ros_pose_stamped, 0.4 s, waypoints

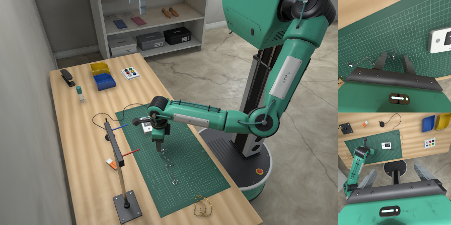R 572 -88 545, 0 0 -100, 0 -100 0, 110. L 594 157 43, -1 1 -100, -50 -87 0, 47. Camera 857 806 873, -31 -67 -68, -91 42 1
right_pose: {position: {x: 0.5718, y: -0.0880, z: 0.5451}, orientation: {x: 1.000, y: 0.000, z: -0.001, w: 0.001}}
right_gripper: {position: 0.1100}
left_pose: {position: {x: 0.5936, y: 0.1568, z: 0.0425}, orientation: {x: -0.967, y: 0.256, z: 0.004, w: 0.004}}
left_gripper: {position: 0.0467}

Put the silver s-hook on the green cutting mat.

right_pose: {position: {x: 0.5715, y: -0.0879, z: 0.5453}, orientation: {x: 1.000, y: 0.000, z: 0.000, w: 0.001}}
left_pose: {position: {x: 0.5777, y: 0.1571, z: 0.1175}, orientation: {x: -0.967, y: 0.256, z: 0.004, w: 0.004}}
left_gripper: {position: 0.0749}
